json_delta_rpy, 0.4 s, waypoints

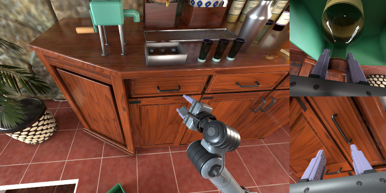R 534 -266 898, 91 -3 -41, 35 -44 82, 56. L 277 181 182, 60 0 -80, 0 100 0, 37. Base. Head -14 46. Camera 237 -20 1305, 67 -17 -72, -25 -97 0

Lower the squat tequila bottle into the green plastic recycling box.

{"right": {"position": {"x": 0.9, "y": 0.3, "z": 0.6}, "rotation": {"roll": 0.0, "pitch": -0.1, "yaw": 0.0}}, "left": {"position": {"x": 1.5, "y": -0.1, "z": 2.0}, "rotation": {"roll": -0.1, "pitch": -0.2, "yaw": 0.0}, "grip": 0.01}, "head": {"pan": 0.1, "tilt": 0.2}}
